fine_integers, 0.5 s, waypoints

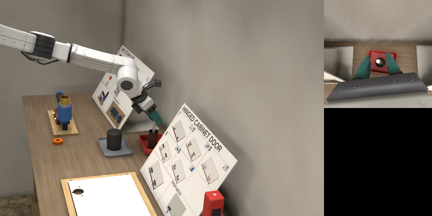R 1046 42 131, 59 3 -81, 6 -100 0, 44. Base. Camera 243 -1468 909, 44 81 -39, 89 -45 7
104585,4168,13101,-29655,-811,-9734,4436,0,0,0

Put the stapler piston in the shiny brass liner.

104609,4152,12839,-29672,-845,-9702,435,4,-13,0
